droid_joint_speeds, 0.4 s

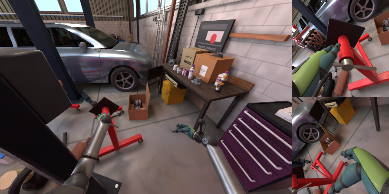R joints 16 20 -16 92 49 -49 69, 611 -114 875, 20 91 -36, 84 -35 -42, 96, tips 15 -12 123, 21 106 124, 4 106 125, -13 107 122, -28 104 102. L joints 21 16 3 78 -19 -64 44, 617 454 793, 10 15 -98, -69 -70 -18, 30, tips 55 -103 74, 27 -144 97, 5 -153 102, -18 -145 97, -35 -125 84. Camera 137 16 1468, 80 16 -58, 19 -98 0

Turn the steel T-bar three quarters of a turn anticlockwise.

[0.00, 0.00, 0.00, 0.00, 0.00, 0.00, 0.00, 0.00, 0.000, 0.000, 0.000, 0.000, 0.000, 0.000, 0.000, 0.000, 0.000, 0.000, 0.000, 0.000, 0.000, 0.000, 0.000, -0.18, 0.14, 0.05, -0.05, 0.05, -0.09, -0.17, 0.68, 0.000, 0.000, 0.000, 0.000, 0.000, 0.000, 0.000, 0.000, 0.000, 0.000, 0.000, 0.000, -0.007, 0.001, -0.002]
